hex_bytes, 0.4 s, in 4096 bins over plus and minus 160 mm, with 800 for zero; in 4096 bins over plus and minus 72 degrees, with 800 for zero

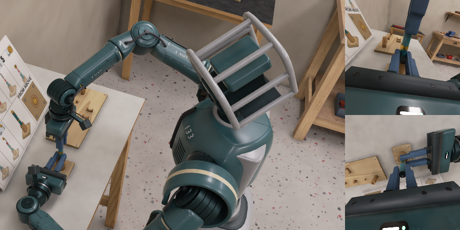R -155 1035 909, 1 100 1, -24 1 -97, 14. L -159 1098 903, 24 0 97, 97 0 -24, 14. Base. Camera 2048, 13 68 72, 98 -18 0

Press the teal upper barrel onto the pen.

7F5802786800800800FEE800800800800800800FFF800800800
